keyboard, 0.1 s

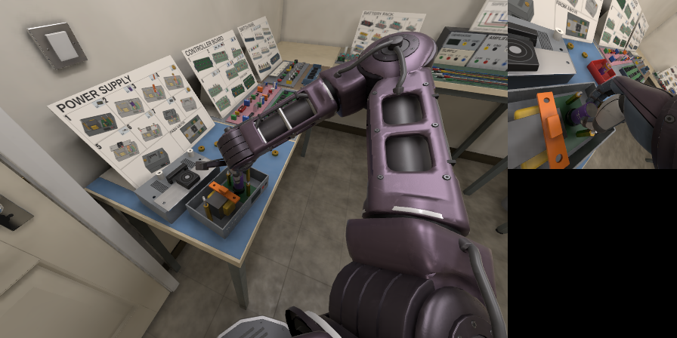R -47 405 369, 0 100 0, -6 0 100, 23, tips 13 21 104, 20 56 105, 5 57 105, -9 35 47, -18 35 42. Base. Head -31 46. Camera 483, 0 72 70, 100 0 0

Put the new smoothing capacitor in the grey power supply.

> a1 f3 w1 x14
